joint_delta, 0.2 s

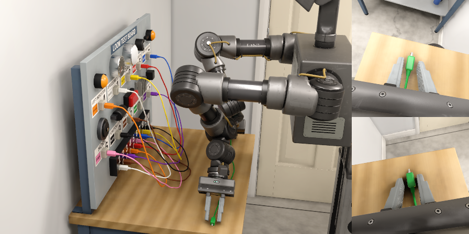R joints 95 -7 -146 125 -74 -2 124, 346 -286 16, 3 -67 -74, -100 -4 0, 27. L joints 95 0 -147 125 -77 -6 119, 357 324 16, 2 67 -74, 100 -3 0, 27. Torso joints 735. Base. Camera 255 1610 890, 16 -91 -39, -99 -17 0

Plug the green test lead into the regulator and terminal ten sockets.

R501503499504502492497473 L499499500498501500500473 B500500500
